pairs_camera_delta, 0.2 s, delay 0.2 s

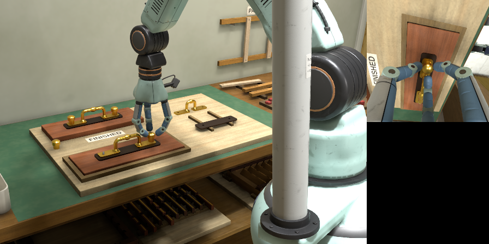R -88 21 1193, -1 92 39, 25 38 -89, 25, tips 0 -21 147, 17 10 146, -17 10 146. Base. Camera 575, 2 -92 -40

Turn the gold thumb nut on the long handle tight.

position x=+0 y=+2 z=+1 rotation rx=+0.5 ry=-19.6 rz=-8.1 grip=-1 thumb thumb_x=+0 thumb_y=+0 thumb_z=+0 index index_x=+0 index_y=-1 index_z=+0 middle middle_x=+0 middle_y=+0 middle_z=+0 | base forward=+0 left=+0 turn_left=+0.0
